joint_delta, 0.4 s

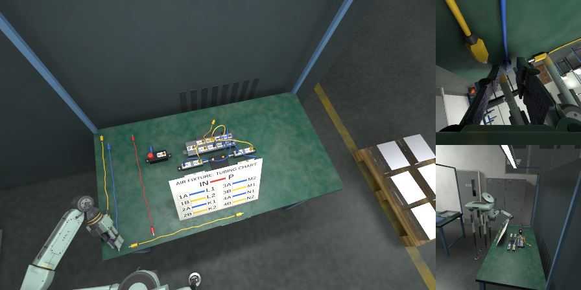R joints -86 98 96 118 -134 -111 154, 433 134 26, -70 -27 -66, -1 -92 38, 26. Torso joints 597. Base. Camera 294 -223 1189, 39 -19 -90, -28 -96 8

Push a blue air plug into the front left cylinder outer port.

R501494504499506503503474 B500500500
